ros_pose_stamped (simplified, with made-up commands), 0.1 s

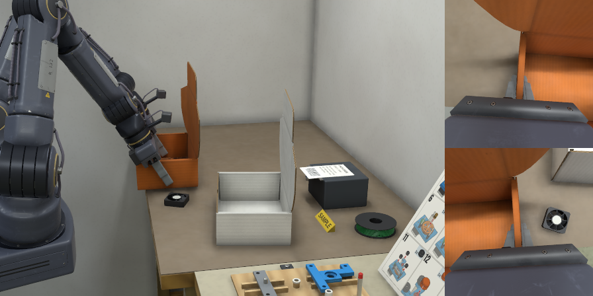R 434 -55 880, 46 -17 -87, -35 -94 0, 9. L 518 159 879, 47 -18 -87, -36 -93 0, 9. Base. Camera -162 -1395 1459, 47 82 -32, 87 -49 0
right_pose: {position: {x: 0.4338, y: -0.0552, z: 0.8801}, orientation: {x: 0.952, y: -0.169, z: 0.251, w: 0.047}}
right_gripper: {position: 0.0091}
left_pose: {position: {x: 0.5178, y: 0.1591, z: 0.8793}, orientation: {x: 0.950, y: -0.175, z: 0.256, w: 0.046}}
left_gripper: {position: 0.0093}
base: {forward: 0.0000, left: 0.0000, turn_left: 0.000}

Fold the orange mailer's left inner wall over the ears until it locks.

right_pose: {position: {x: 0.4592, y: -0.0440, z: 0.8803}, orientation: {x: 0.948, y: -0.182, z: 0.256, w: 0.048}}
right_gripper: {position: 0.0070}
left_pose: {position: {x: 0.5472, y: 0.1670, z: 0.8792}, orientation: {x: 0.948, y: -0.187, z: 0.254, w: 0.050}}
left_gripper: {position: 0.0073}
base: {forward: 0.0000, left: 0.0001, turn_left: 0.001}
